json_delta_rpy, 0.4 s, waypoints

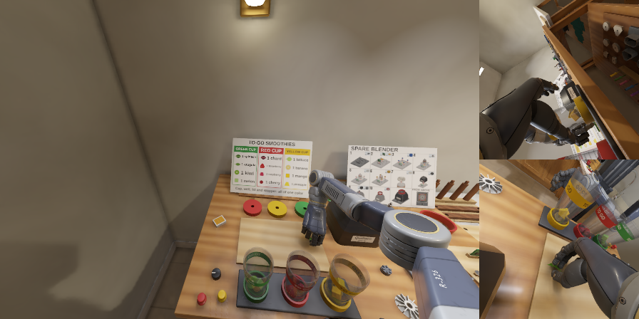R 532 -245 33, 0 -1 -100, -97 26 -1, 9, tips 15 34 124, 24 57 125, 6 58 126, -10 40 63, -21 40 57. L 280 -256 66, 98 1 -18, -1 100 0, 96, tips 15 12 123, 21 -106 124, 4 -106 125, -13 -107 122, -27 -102 104. Base. Camera 124 7 613, 86 8 -50, 9 -100 0

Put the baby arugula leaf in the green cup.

{"right": {"position": {"x": -19.4, "y": 25.9, "z": 128.3}, "rotation": {"roll": 0.2, "pitch": 0.4, "yaw": -2.4}, "grip": 0.00, "thumb": {"thumb_x": 0.0, "thumb_y": 3.0, "thumb_z": -0.7}, "index": {"index_x": -0.2, "index_y": -0.2, "index_z": -0.5}, "middle": {"middle_x": 0.3, "middle_y": -2.2, "middle_z": -1.1}, "ring": {"ring_x": -0.1, "ring_y": 0.0, "ring_z": 0.5}, "little": {"little_x": -0.5, "little_y": -0.2, "little_z": 0.7}}, "left": {"position": {"x": 0.1, "y": 0.2, "z": 0.0}, "thumb": {"thumb_x": 0.1, "thumb_y": -0.3, "thumb_z": 0.3}, "index": {"index_x": -0.3, "index_y": 0.2, "index_z": -0.2}, "middle": {"middle_x": 0.0, "middle_y": 0.1, "middle_z": -0.1}, "ring": {"ring_x": -0.1, "ring_y": -0.1, "ring_z": 0.0}, "little": {"little_x": -0.6, "little_y": -3.0, "little_z": -1.9}}}
